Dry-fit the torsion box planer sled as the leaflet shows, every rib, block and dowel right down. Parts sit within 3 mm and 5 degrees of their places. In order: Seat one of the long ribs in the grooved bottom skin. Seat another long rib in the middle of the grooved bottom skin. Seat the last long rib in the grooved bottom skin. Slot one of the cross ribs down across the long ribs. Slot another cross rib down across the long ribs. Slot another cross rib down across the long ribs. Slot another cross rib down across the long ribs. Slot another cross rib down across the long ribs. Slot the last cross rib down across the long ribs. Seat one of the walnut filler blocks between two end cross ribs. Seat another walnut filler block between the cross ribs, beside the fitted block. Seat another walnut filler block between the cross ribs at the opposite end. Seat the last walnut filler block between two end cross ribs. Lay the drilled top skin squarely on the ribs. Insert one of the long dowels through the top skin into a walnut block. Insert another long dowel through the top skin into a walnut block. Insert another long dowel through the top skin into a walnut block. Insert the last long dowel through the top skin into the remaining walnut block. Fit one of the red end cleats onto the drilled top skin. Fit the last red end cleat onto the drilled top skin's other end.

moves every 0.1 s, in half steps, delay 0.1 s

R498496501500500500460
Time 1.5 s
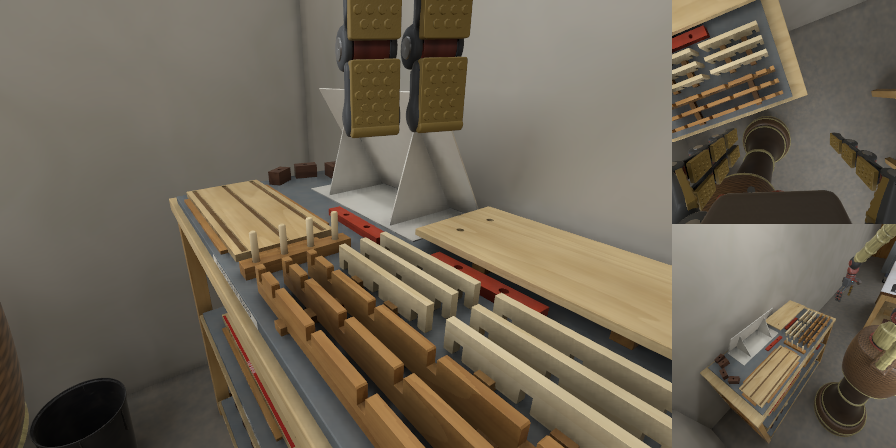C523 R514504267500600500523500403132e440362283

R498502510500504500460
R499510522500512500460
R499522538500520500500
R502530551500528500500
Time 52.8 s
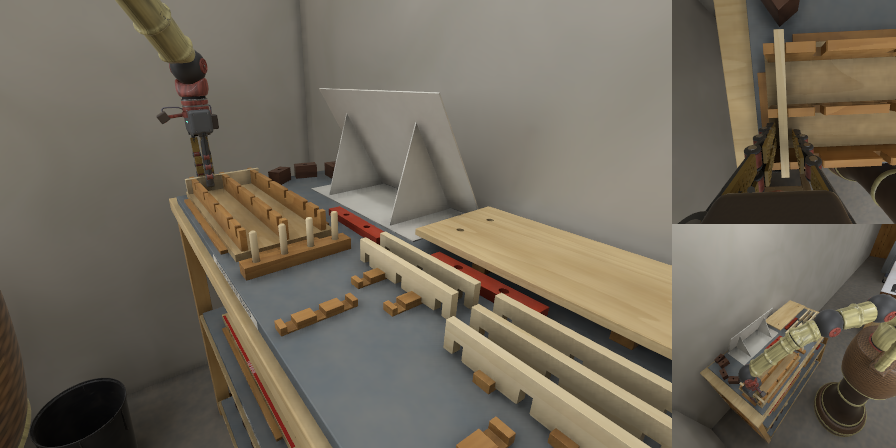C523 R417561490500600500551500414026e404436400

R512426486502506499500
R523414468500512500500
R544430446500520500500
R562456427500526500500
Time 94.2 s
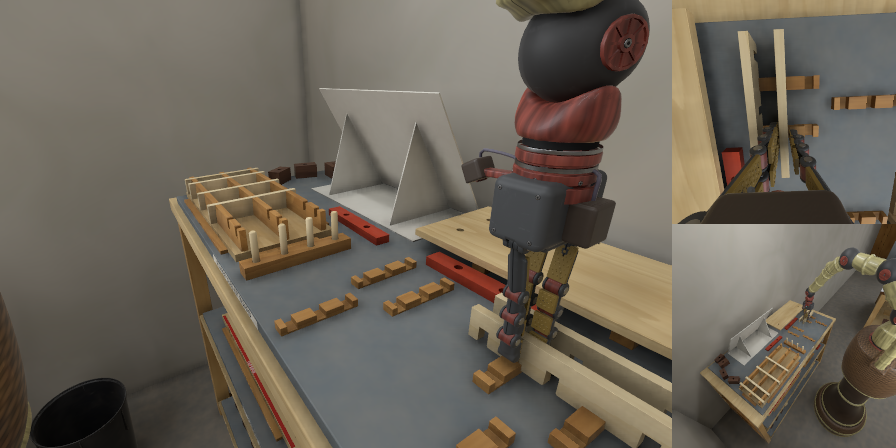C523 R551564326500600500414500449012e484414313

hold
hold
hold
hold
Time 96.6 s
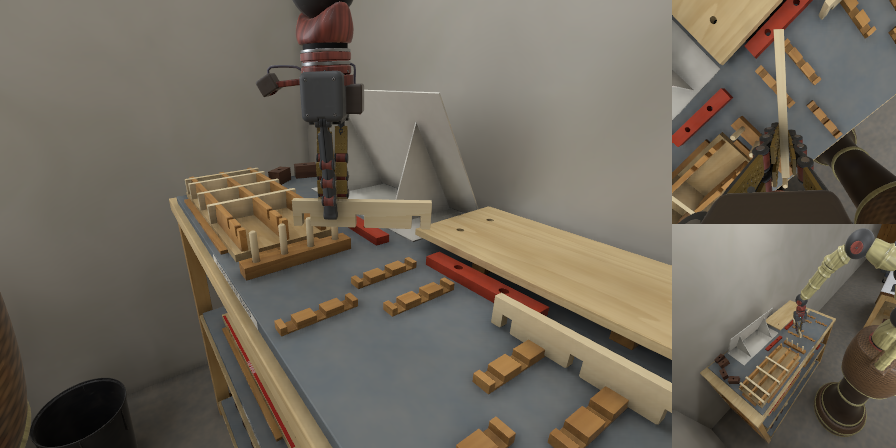C523 R500542377500600499486499401011e451387341

R426496571501462502500
R428496570501464502500
R427498568501464502500
R425496569503462501500
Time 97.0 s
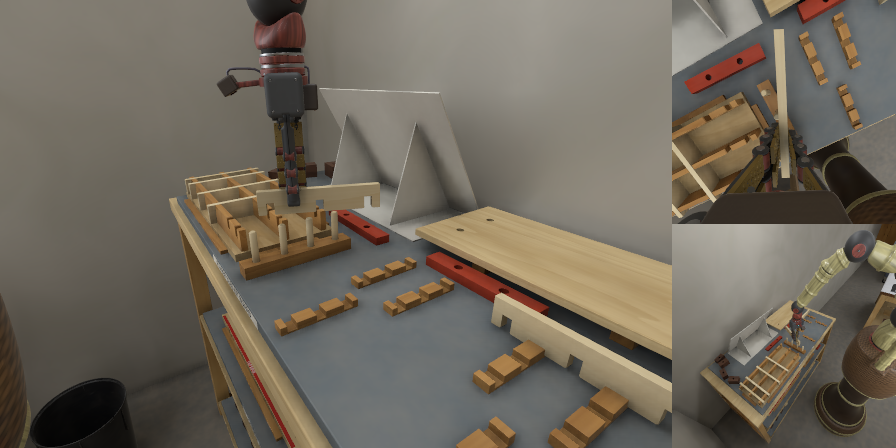C523 R484543392500600499513499401011e442387349

R425496569503462501500
R427498568502464499500
R435508561500468500500
R446518547501474502500
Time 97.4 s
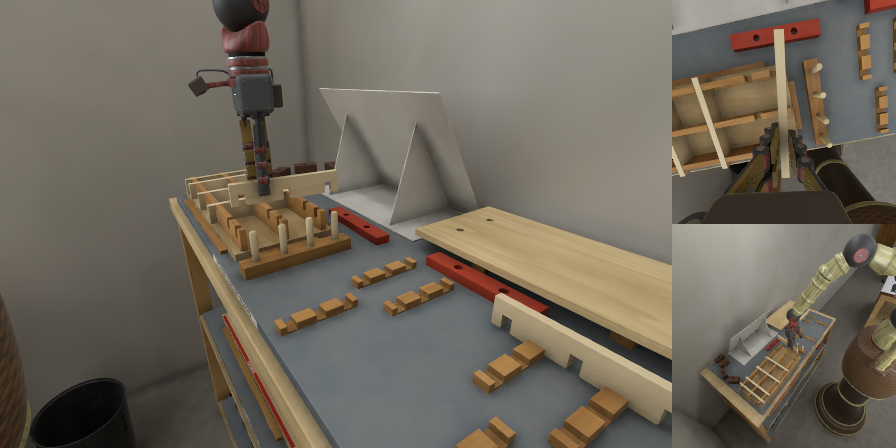C523 R469543407501600499540499408011e433388358

R470526526501486502500
R489528509503494501500
R499518498
hold
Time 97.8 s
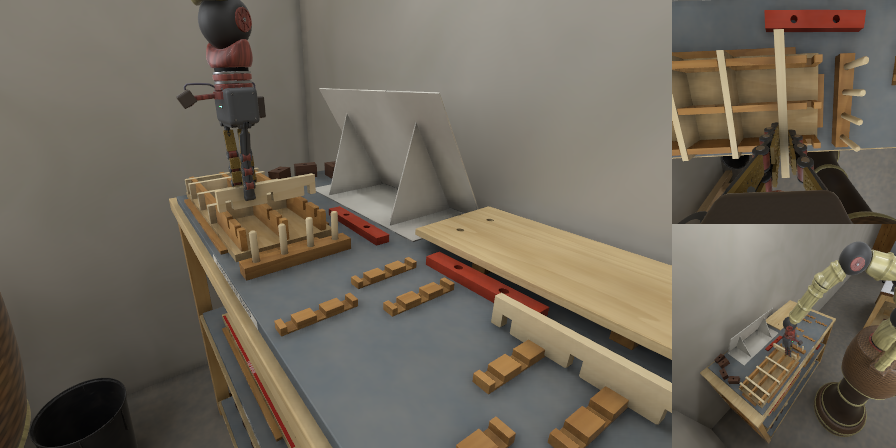C523 R462548415500600499551499414011e431392364

R498496496
hold
hold
hold
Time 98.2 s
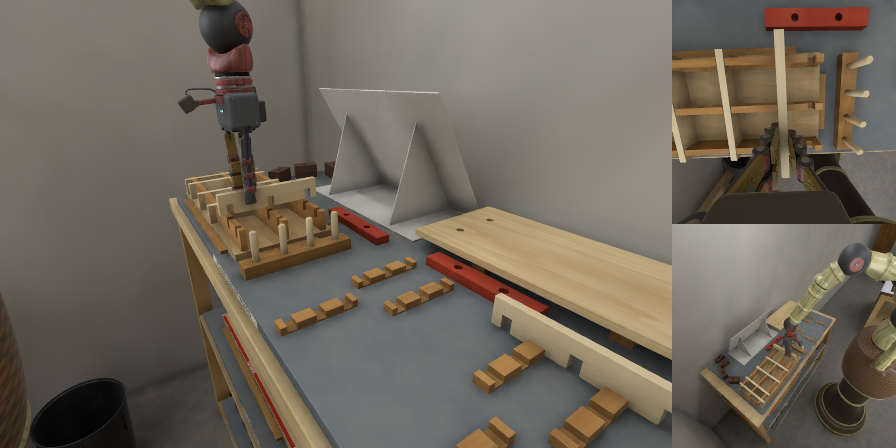C523 R462549414500600500551500414011e431393364

R498502496
R498508496
R496512495
R497512497
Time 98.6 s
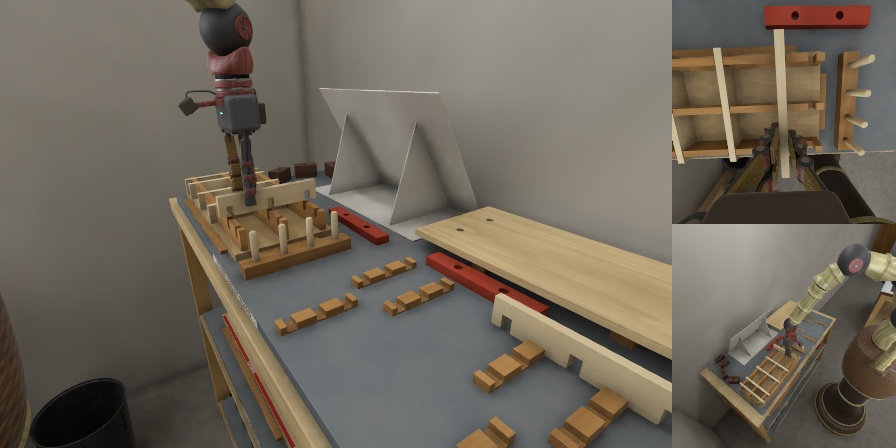C523 R462551414500600500551500414011e431394364

R498518496
R498524496
R498528496
R499526498
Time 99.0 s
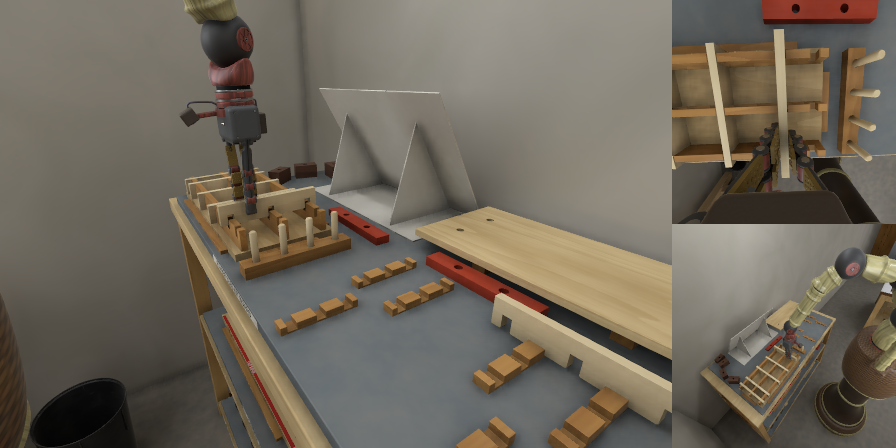C523 R461555414500600499551500414011e432397366

R497524499
R497522497
R498512496
hold
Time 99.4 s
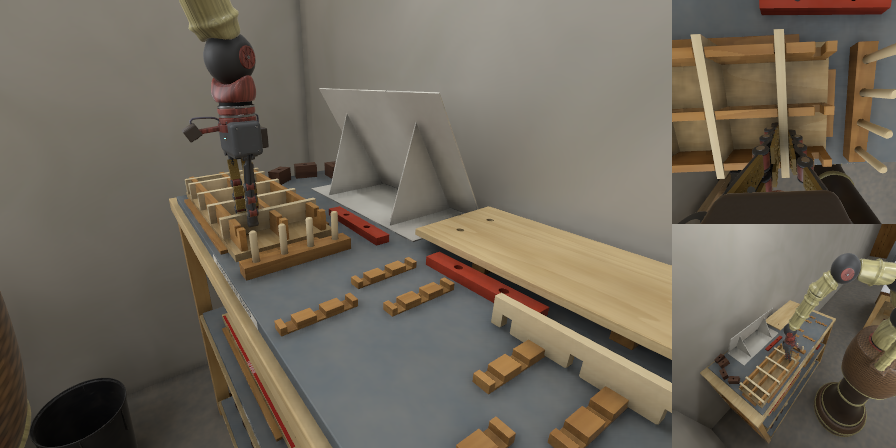C523 R462561414500600500551500414011e433402368

hold
R499496498
hold
hold
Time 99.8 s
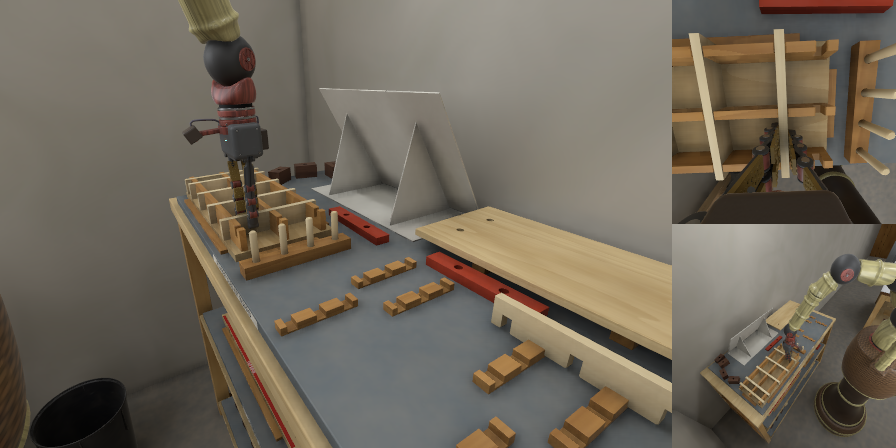C523 R462561414500600500551500414011e434402368

hold
R497496497500500500515
hold
hold
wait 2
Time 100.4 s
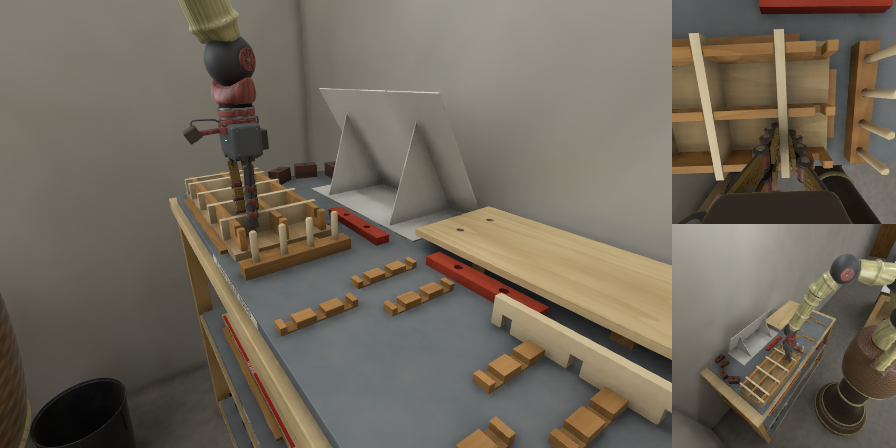C523 R462561414500600500551500414012e433402368

hold
hold
hold
hold
hold
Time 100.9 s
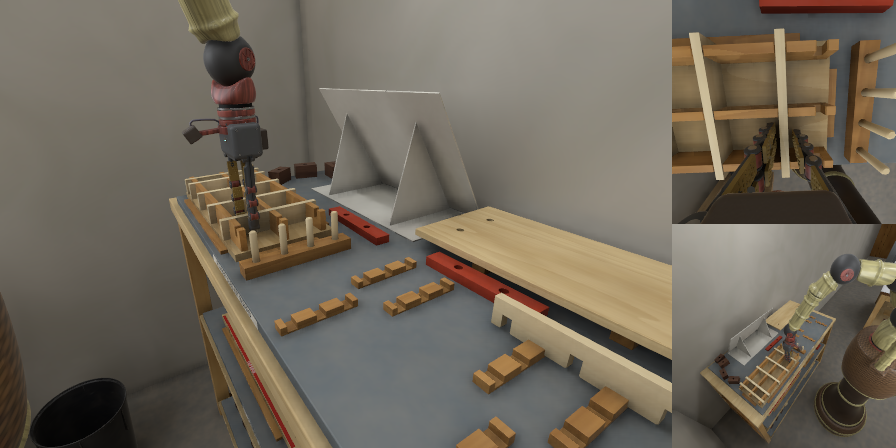C523 R461561414500600500551500414026e433402368

R499476498
R500452496
R512426488501506497500
R528416473500514500500
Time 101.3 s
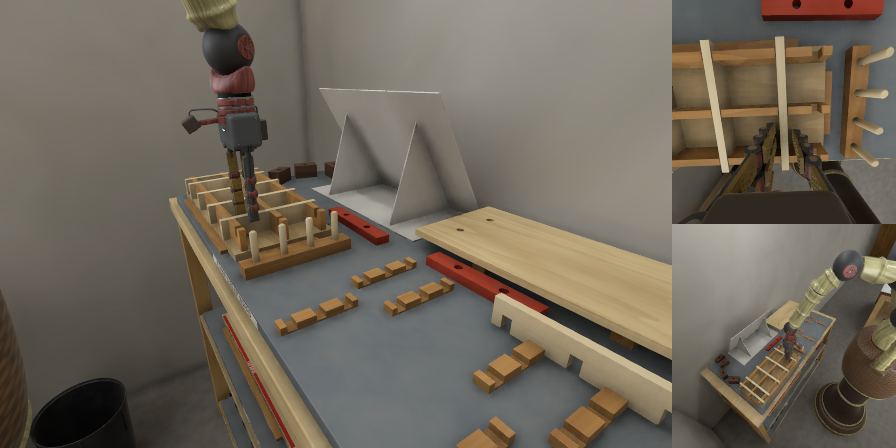C523 R462556414500600500551500414026e433398367

R552430454500524500500
R573460438500534500500
R582486428498538501500
R585494429498538501500
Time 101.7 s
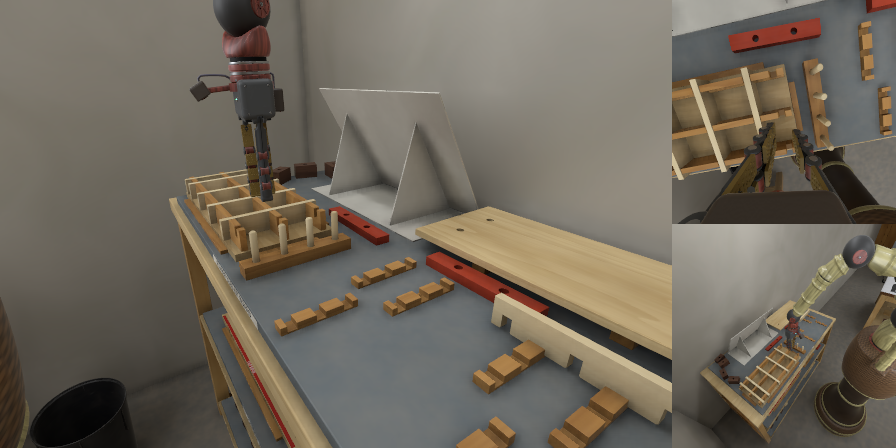C523 R474544404500600501533500406026e435389357

R584496427498540501500
R581496426499540498500
R581496426499538498500
R583496425499538498500
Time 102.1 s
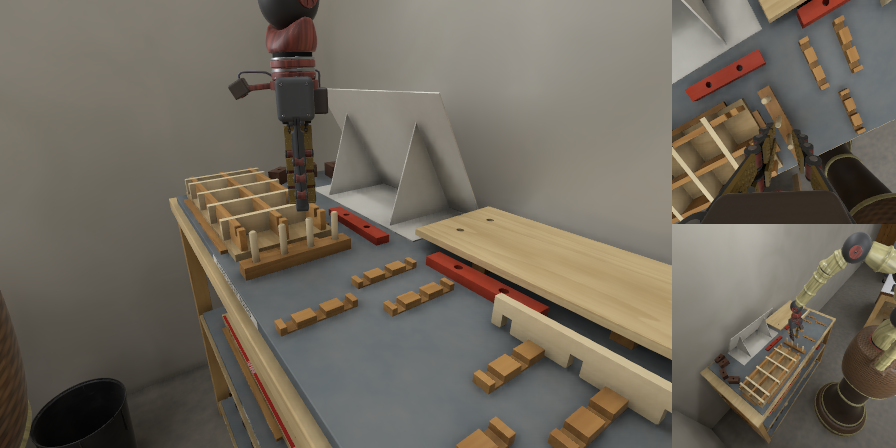C523 R492544389500600500505500400026e446389348

R586496426499540498500
R584498427499540498500
R584498427499538498500
R584496427499538498500
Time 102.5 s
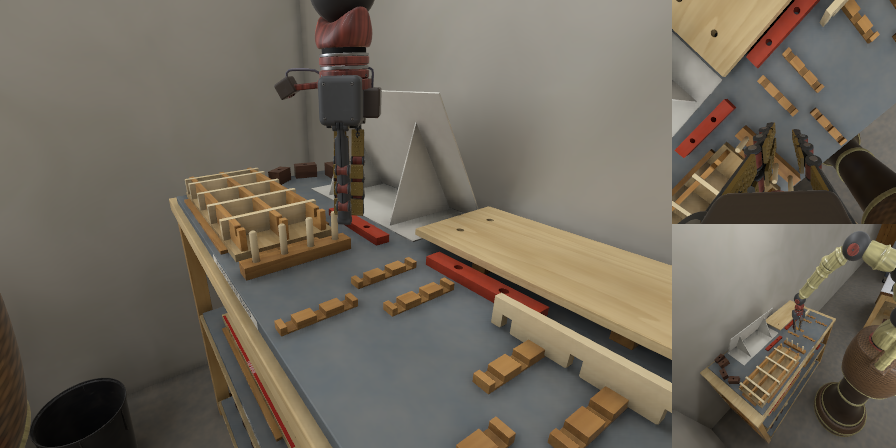C523 R510544374500600500476500403026e455390340

R582496428499538498500
R582498428499540498500
R584498427499540498500
R584498427499538498500
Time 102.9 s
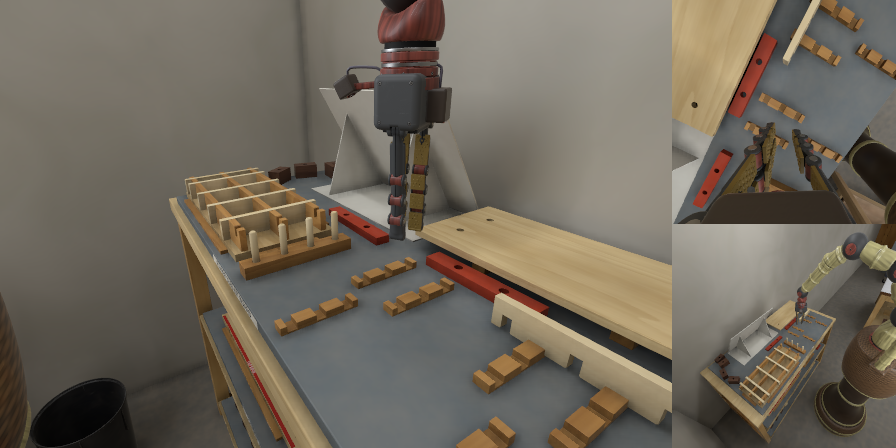C523 R527544359500600501450500414026e464393331

R584496427500538500500
R584496427499538498500
R584496427499540498500
R580500428499538498500
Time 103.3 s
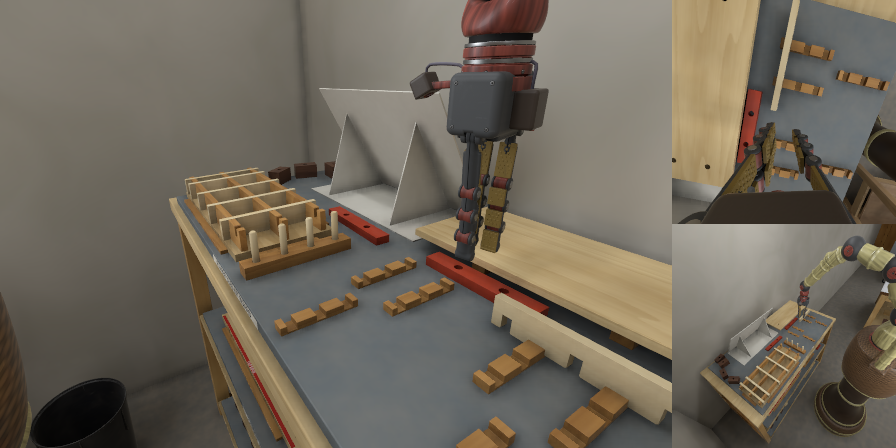C523 R545544344500600501428500431026e474399322

R569520438499532498500
R553542451499526498500
R528550473
R509540490499504498500
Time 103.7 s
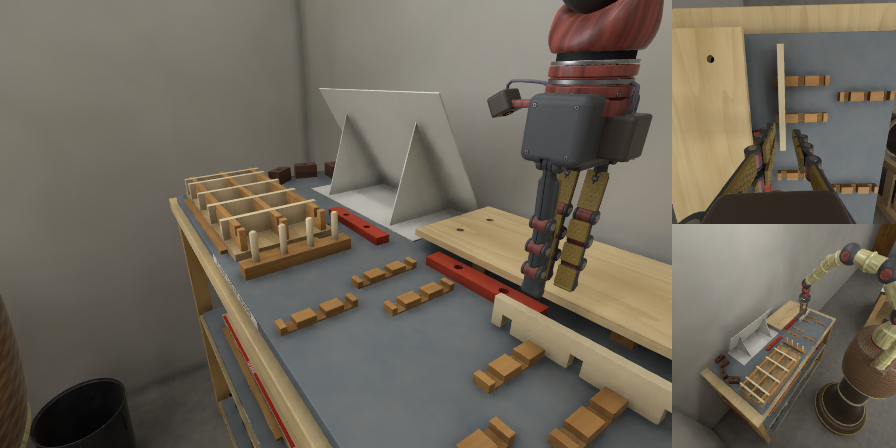C523 R559550332499600501414500449026e482408315

R497520499
hold
hold
hold
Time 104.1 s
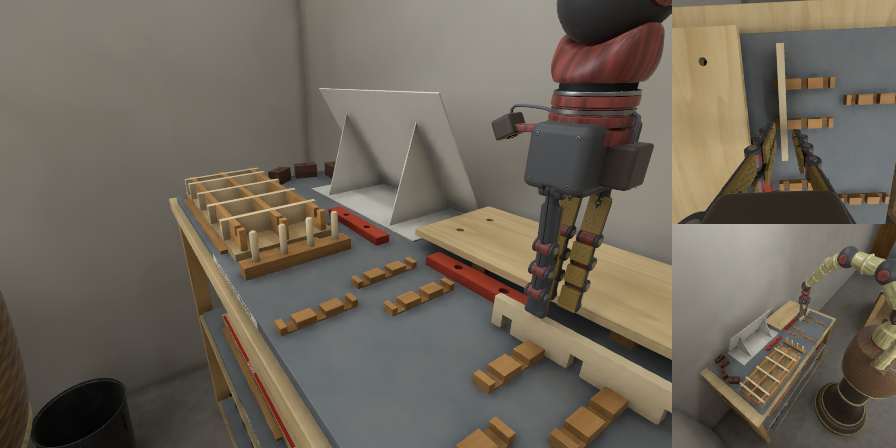C523 R560554331500600500414500449026e484412315

R499512498
R499524498
R498534496
R499534498
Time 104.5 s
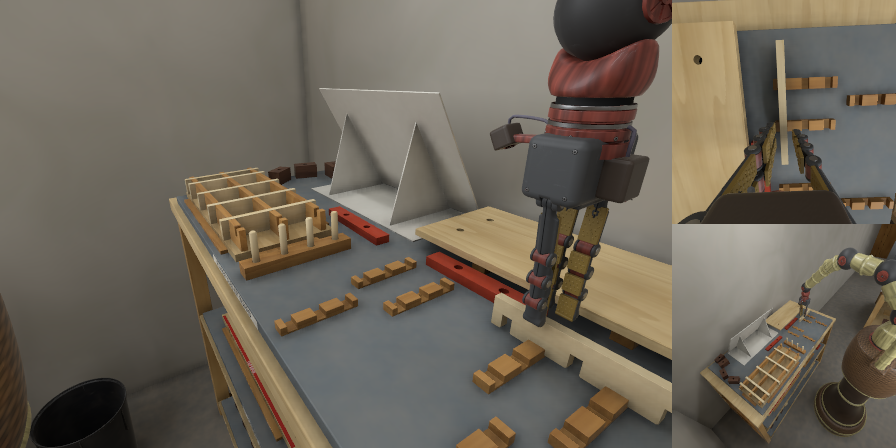C523 R560558331500600500414500449026e485414315

R497530497
R497520497
R497508497
R499500498
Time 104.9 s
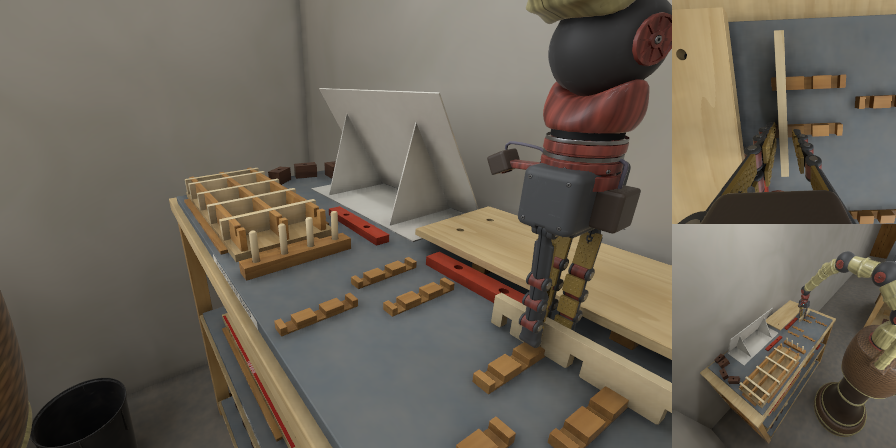C523 R560564331500600500414500449026e487419316

hold
R497496499500502500474
hold
hold
hold
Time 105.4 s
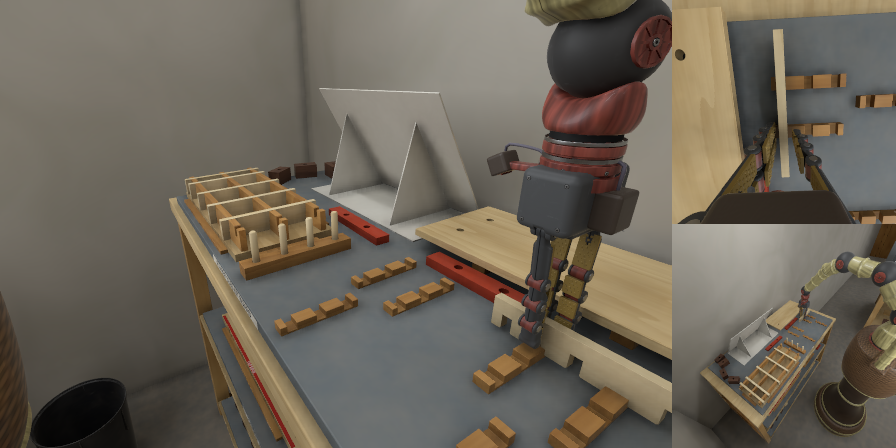C523 R560564331500600500414500450026e487420316

hold
hold
hold
hold
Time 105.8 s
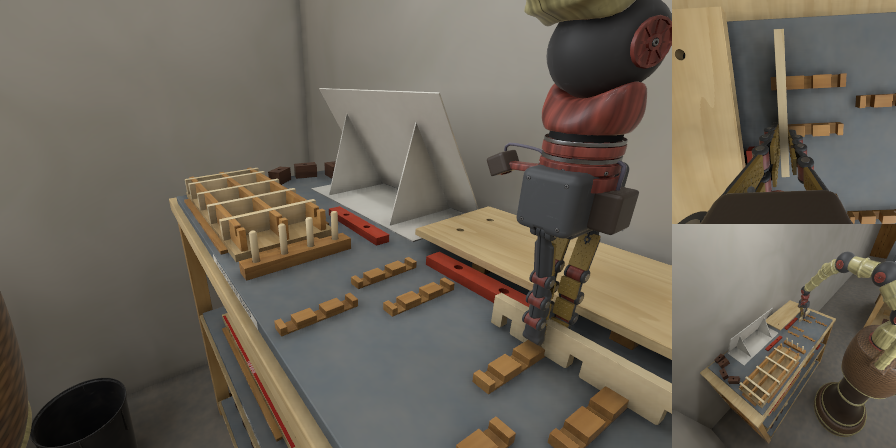C523 R560564331500600500414500450012e487420316

hold
hold
hold
hold
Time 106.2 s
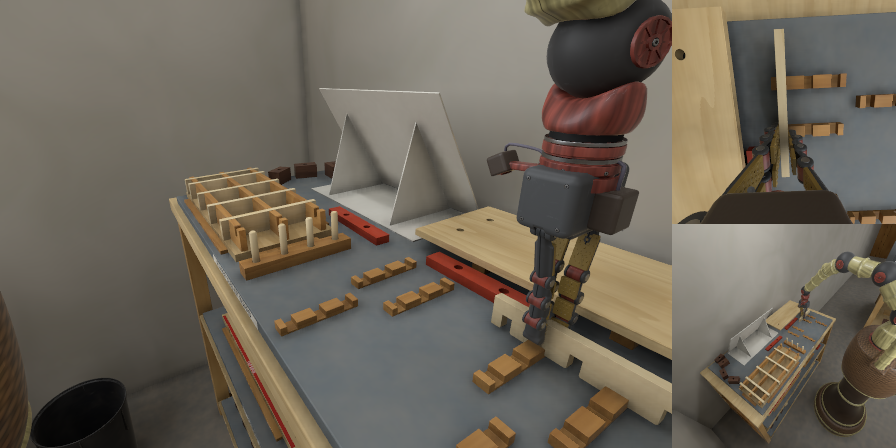C523 R560564331500600500414500450011e487420316

R498478496
R499456498
R496426500500498500500
R483412507500494500500
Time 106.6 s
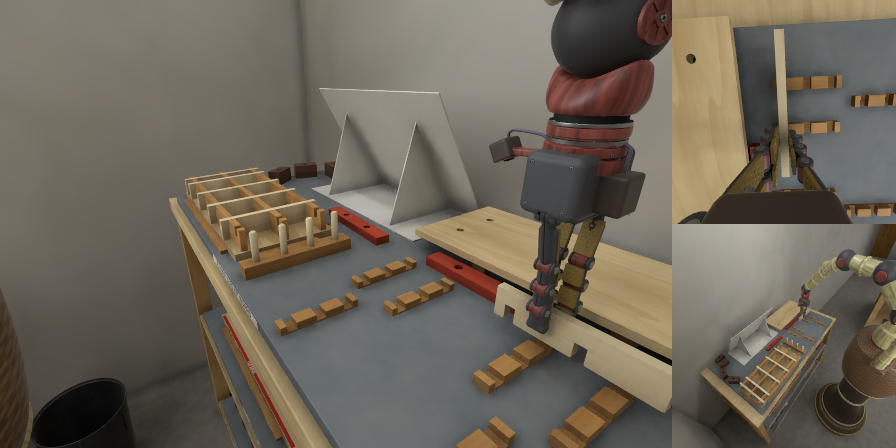C523 R560559332500600500414500450011e486417315

R464412527500484500500
R440430543498472501500
R426460556499464503500
R419482561499460503500
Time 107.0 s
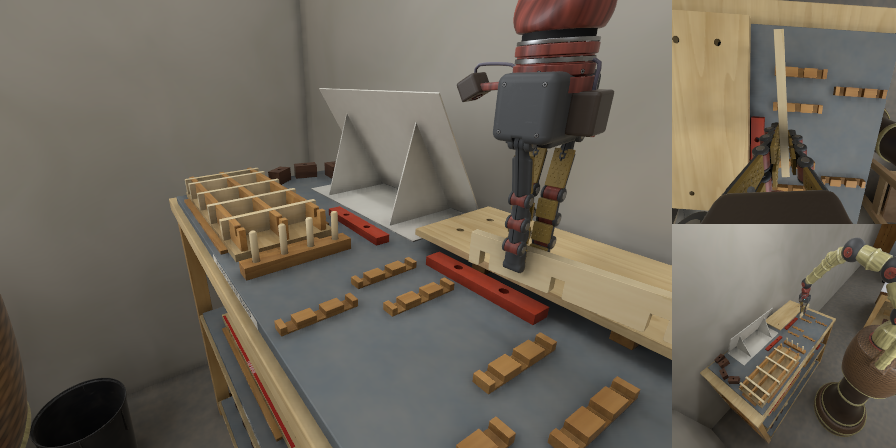C523 R551543338501600500422501437011e478402317

R418496563501460502500
R418498562501460502500
R417496560501460502500
R417496560501460502500
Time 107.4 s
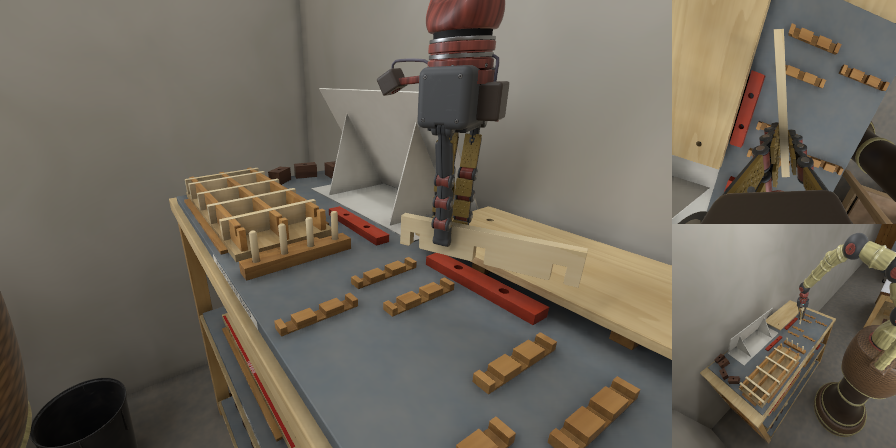C523 R534542352500600500443500417011e469395325

R418496562500460500500
R417498560501460502500
R417498560501460502500
R419496561501462502500
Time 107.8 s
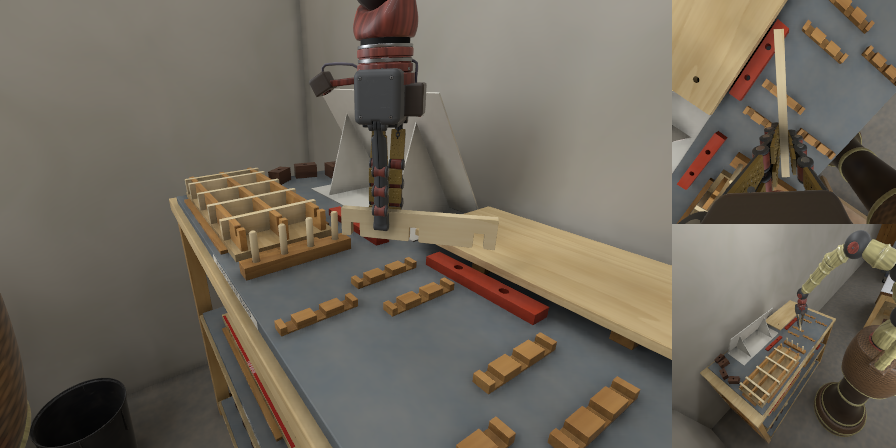C523 R517542365500600499470499405011e461391333

R418496562501462502500
R417496560503460501500
R417496560503460501500
R419496559500460500500
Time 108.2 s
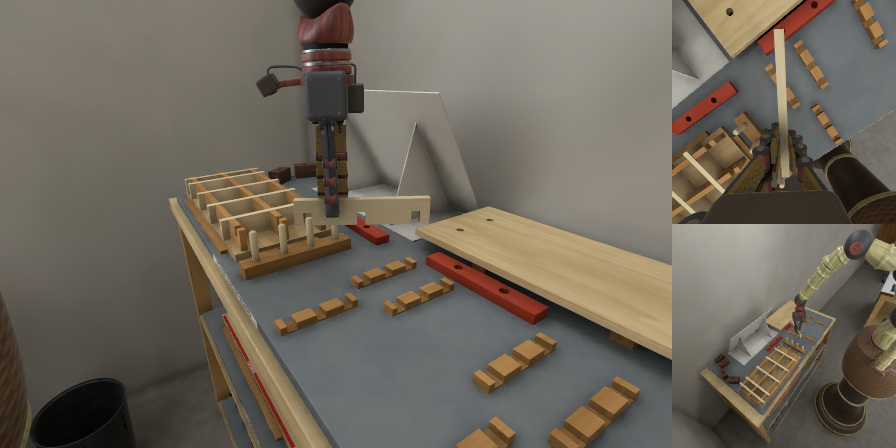C523 R500542379500600500498500400011e452388341

R419498559500460500500
R418498562501460502500
R419496561501462502500
R421496560501462502500
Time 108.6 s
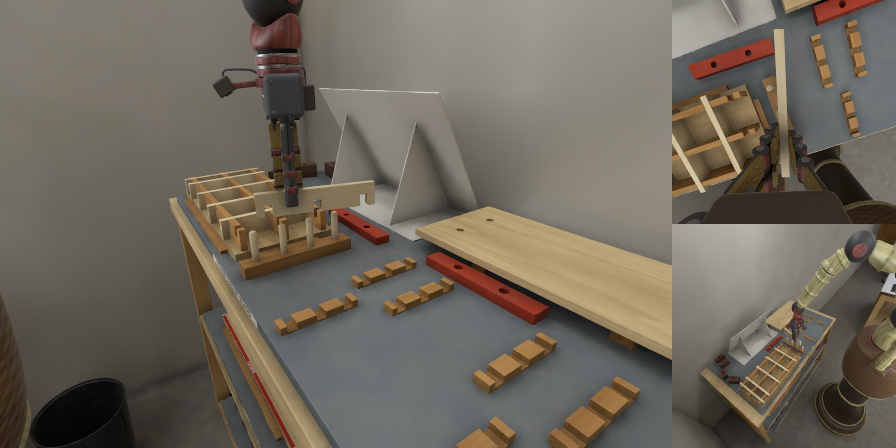C523 R483543392500600499527499404011e443387348

R425504554503464501500
R437514545503470501500
R461526526501482502500
R485532511501492502500
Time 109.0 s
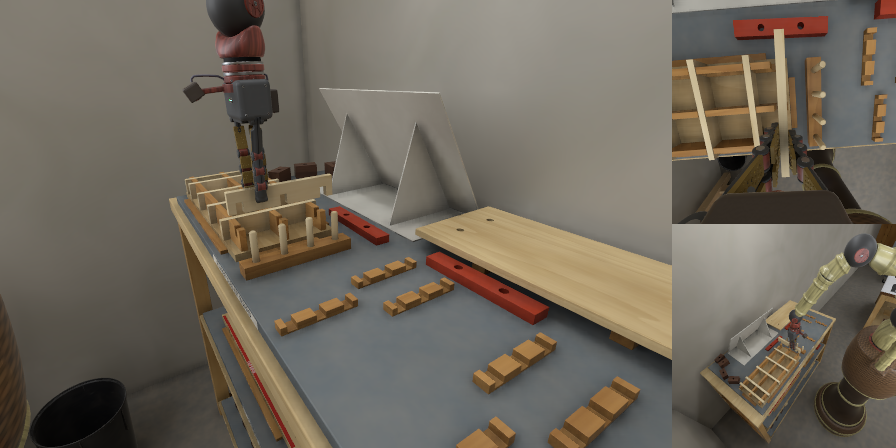C523 R469545403500600499549499413011e435388356

R498522501
hold
hold
hold
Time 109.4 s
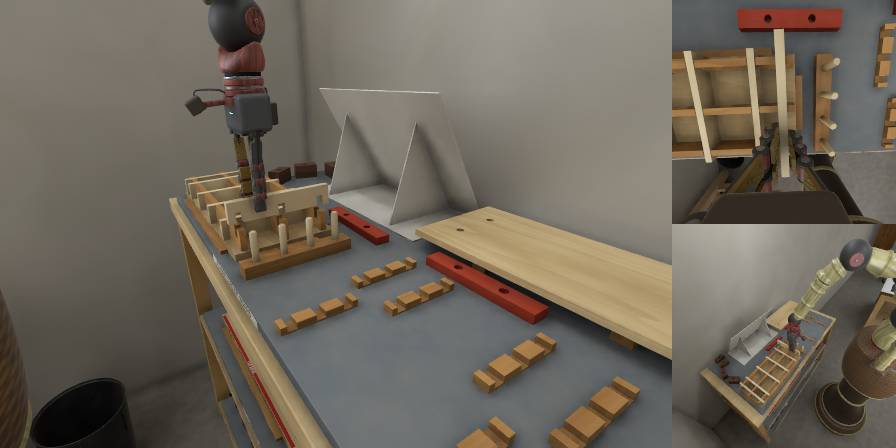C523 R468549404499600499551500414011e435391359

hold
hold
R498502496
R498508494502500499500
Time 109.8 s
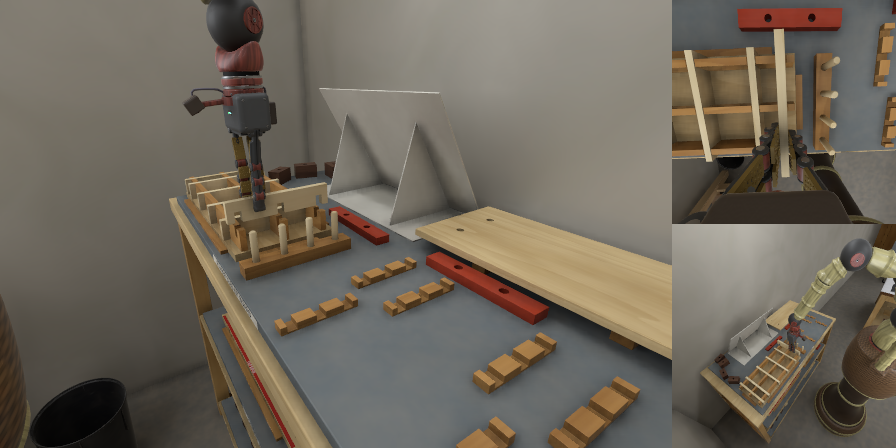C523 R468549404500600499551500414011e435391359

R498512494
R498514496
R498518496
R498524496
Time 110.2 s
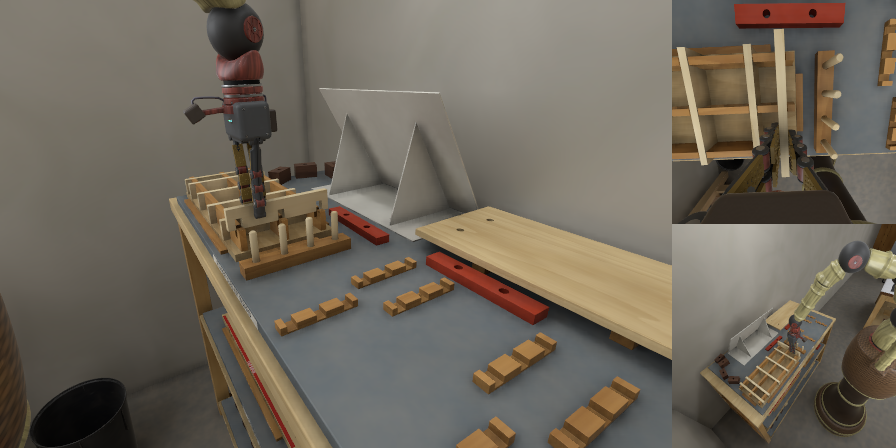C523 R468553403500600500551500414011e436393359

R499526498
R499526498
R499524498
R498522496
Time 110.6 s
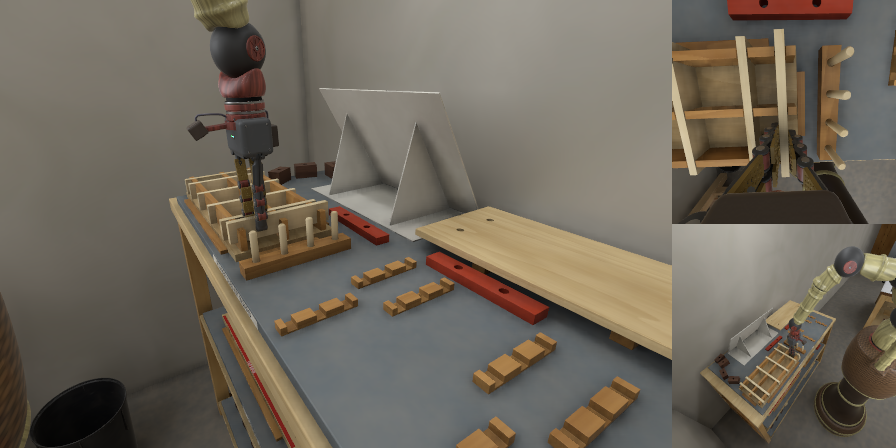C523 R468559403500600500551500414011e438398362

R498512496
R499502498
hold
hold
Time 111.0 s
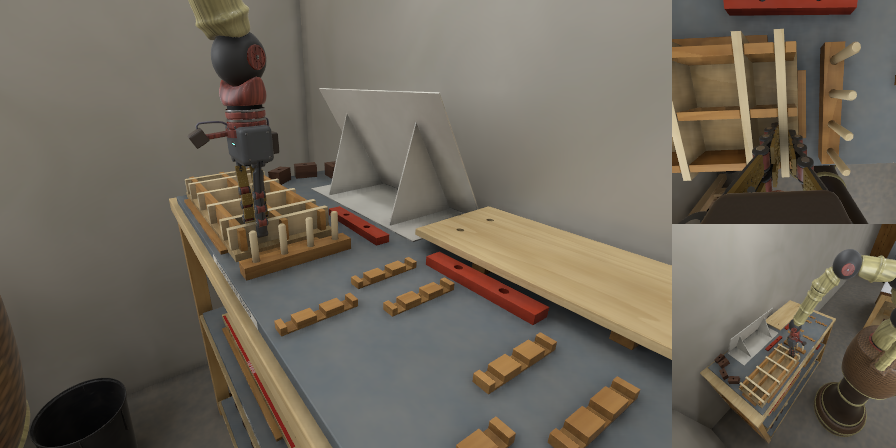C523 R468561403500600500551500414011e438400363

R499496498
hold
hold
hold
hold
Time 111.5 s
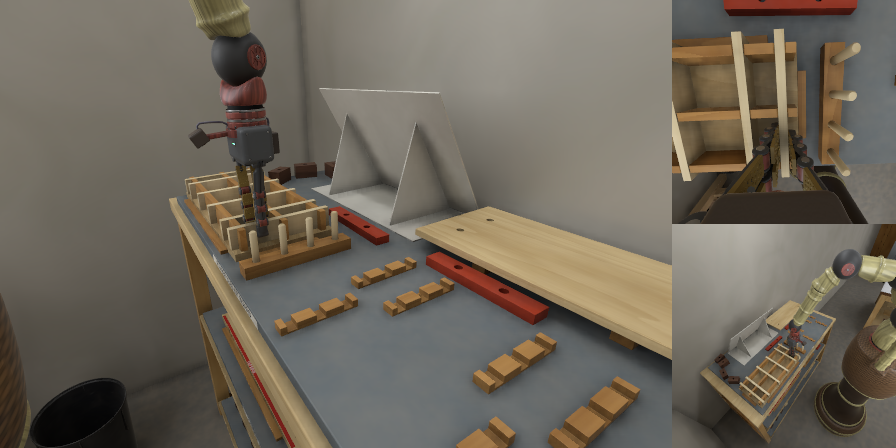C523 R468561403500600500551500414011e438400363

hold
hold
hold
R498496496500500500515
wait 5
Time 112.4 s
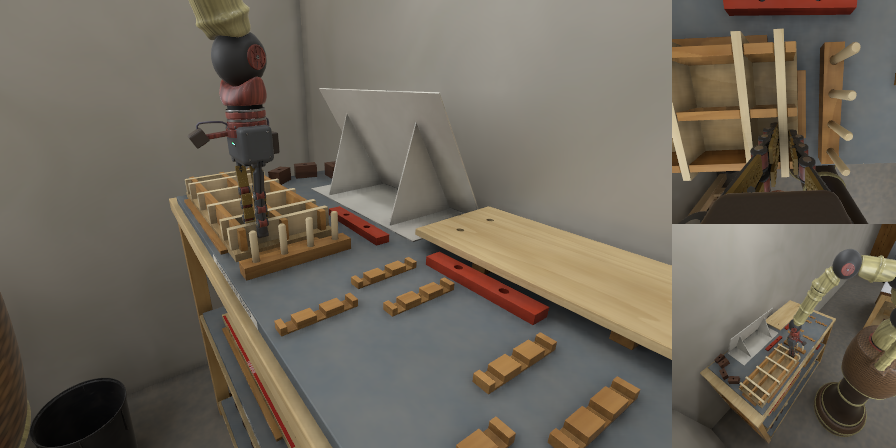C523 R468561403500600500551500414018e438400363

hold
hold
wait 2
R497480499
R497460499
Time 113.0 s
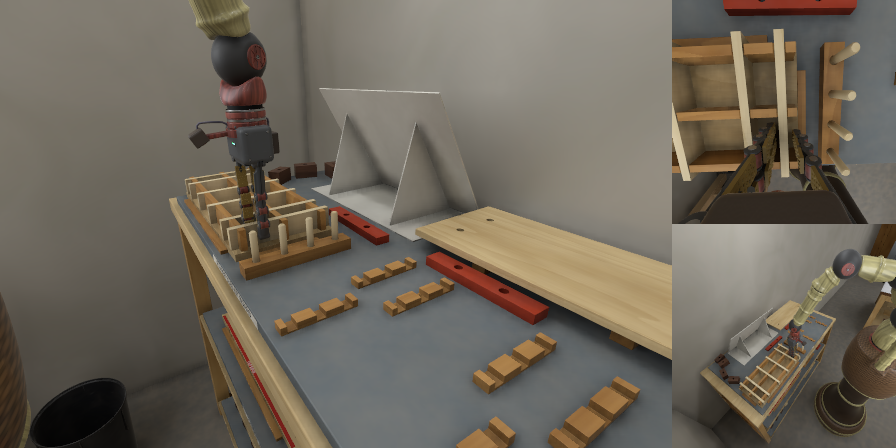C523 R468561403500600500551500414026e438400363

R499436498
R498426496
R499432498
R497454499
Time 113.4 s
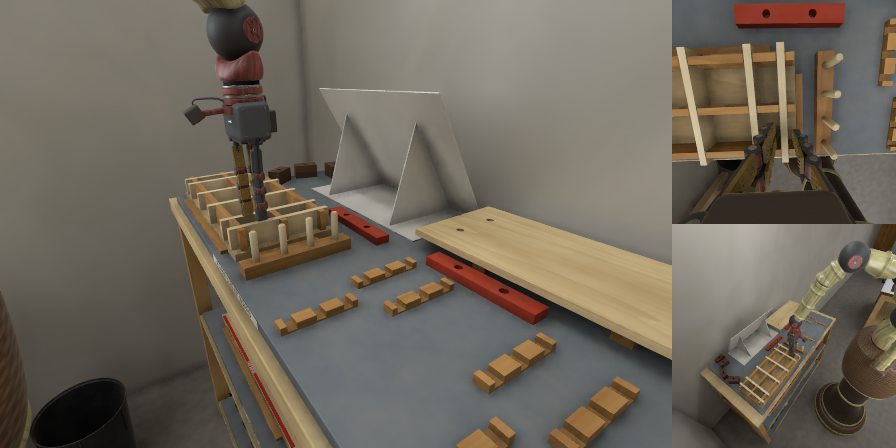C523 R468550403500600500551500414026e435391358

R499478498
hold
R499496498
hold
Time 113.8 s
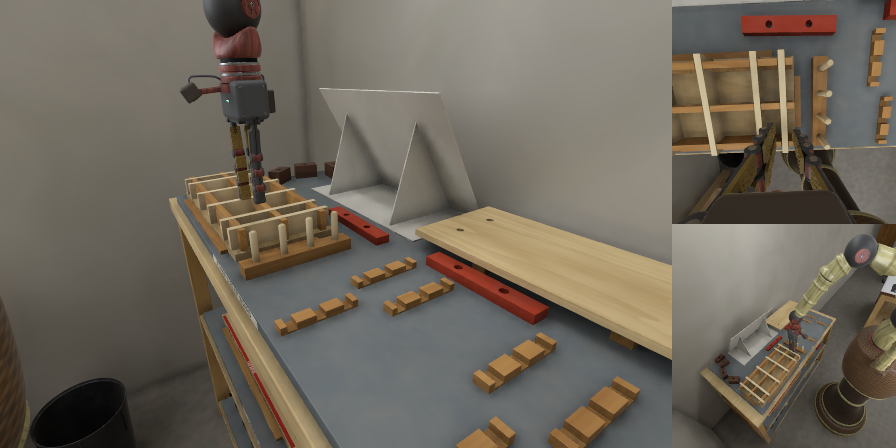C523 R468545403500600500551500414026e434388356

hold
hold
hold
R496496495
